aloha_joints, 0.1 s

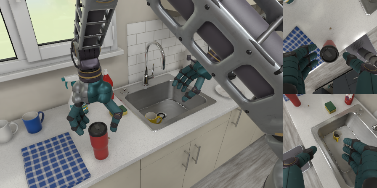R joints 42 48 35 99 -22 28 26, 768 -214 1066, 28 49 -82, 86 -51 -1, 107, tips 0 -68 232, 37 66 235, 0 67 235, -37 66 234. L joints 6 40 -5 92 -22 46 56, 729 325 1095, 1 -1 -100, -64 -77 0, 106, tips 0 68 232, 37 -65 234, 0 -66 234, -37 -65 235. Torso joints 272. Camera 82 536 1672, 70 -47 -54, -56 -83 1
[0.098, 0.698, -0.090, 1.609, -0.391, 0.800, 0.976, 0.52, 0.000, 0.068, 0.232, 0.037, -0.065, 0.234, 0.000, -0.066, 0.234, -0.037, -0.065, 0.235, 0.739, 0.836, 0.619, 1.726, -0.378, 0.487, 0.459, 0.53, 0.000, -0.068, 0.232, 0.037, 0.066, 0.235, 0.000, 0.067, 0.235, -0.037, 0.066, 0.234, 0.272]

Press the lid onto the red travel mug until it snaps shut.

[0.088, 0.667, -0.088, 1.607, -0.384, 0.835, 0.970, 0.52, 0.000, 0.068, 0.232, 0.037, -0.065, 0.234, 0.000, -0.065, 0.234, -0.037, -0.065, 0.235, 0.740, 0.835, 0.619, 1.727, -0.378, 0.486, 0.459, 0.53, 0.000, -0.069, 0.232, 0.037, 0.066, 0.234, 0.000, 0.067, 0.235, -0.037, 0.066, 0.234, 0.272]
